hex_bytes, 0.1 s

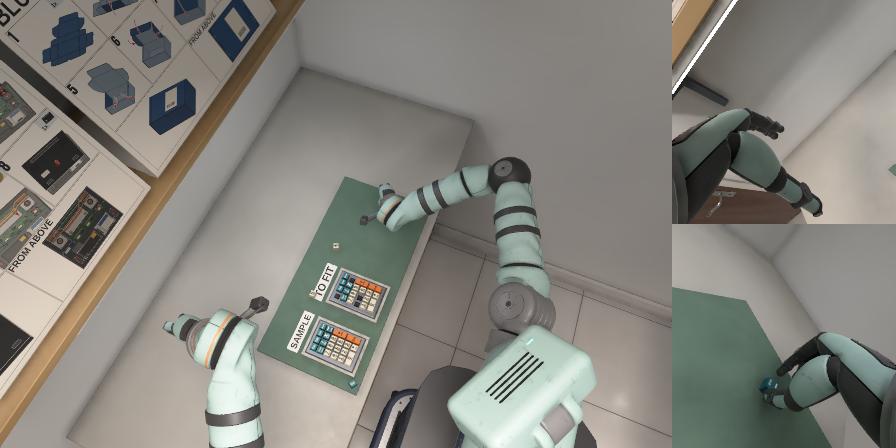R 108 1232 706, 0 99 15, 0 -15 99, 11, tips 13 23 105, 13 56 106, 6 37 62. L -244 811 204, 0 100 0, 92 0 -40, 81, tips 13 10 103, 18 -89 104, 3 -90 105. Base. Camera 2113, -2 89 46, 100 3 0

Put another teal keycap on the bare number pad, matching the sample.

8007FF817800800800F2F8018158008007E3800800800800800800800800800800000800800800800800800800800800800800800
